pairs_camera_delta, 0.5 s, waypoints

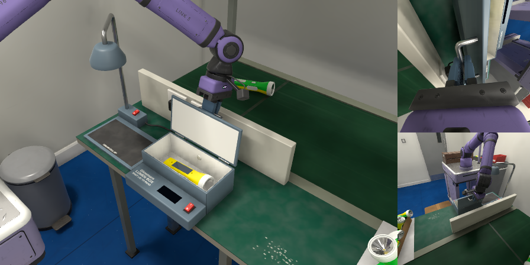R 30 -56 1011, -22 89 40, -63 19 -75, 8. Camera 1529, -1 -78 -63

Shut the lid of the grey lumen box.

position x=-48 y=+29 z=-48 rotation rx=+6.1 ry=+2.9 rz=-4.3 grip=-2
